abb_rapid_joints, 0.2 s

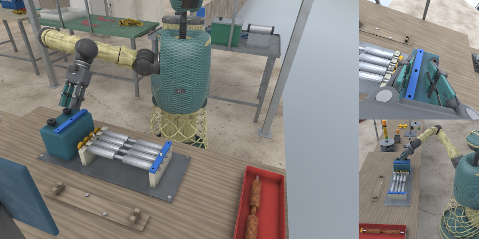R joints 166 75 35 130 -104 -80 -112, 622 -438 212, 63 -22 -75, -32 -95 0, 35. Torso joints 452. Base. Camera 1387 -12 703, -81 1 -58, -1 100 4
MoveAbsJ [166.4,75.1,35.4,130.3,-103.6,-79.8,-111.8], vmax, fine, tool0;
g_MoveTo 35.3;
Set_torso [452.3];
Set_base [0.0,0.0,0.0];

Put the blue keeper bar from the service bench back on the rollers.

MoveAbsJ [160.1,75.9,39.0,129.2,-106.4,-78.8,-111.8], vmax, fine, tool0;
g_MoveTo 31.4;
Set_torso [453.2];
